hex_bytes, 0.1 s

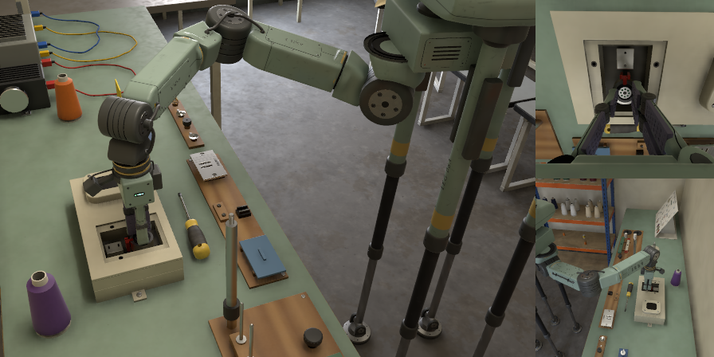R -213 754 800, 0 100 0, -38 0 92, 22. Base. Camera 1626, 2 61 79, 100 -4 0

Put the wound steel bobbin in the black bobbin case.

800800800800800800B74800800800
